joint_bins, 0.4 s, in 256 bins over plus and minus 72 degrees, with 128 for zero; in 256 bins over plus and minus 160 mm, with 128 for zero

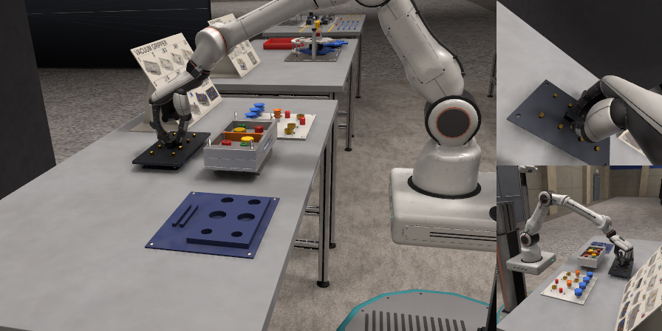R joints 4 26 88 -5 34 -14, 775 -16 42, 0 0 -100, 100 -1 0, 10, tips 21 51 177, 34 82 178, 9 82 178, -14 57 91, -30 56 82. Torso joints 374. Base. Camera 251 1203 468, 23 -90 -37, -97 -23 -4

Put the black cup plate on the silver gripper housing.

128 124 125 125 137 127 0 128 130 127 128 127 127 128 126 127 128 129 124 128 129 125 128 128 128 128
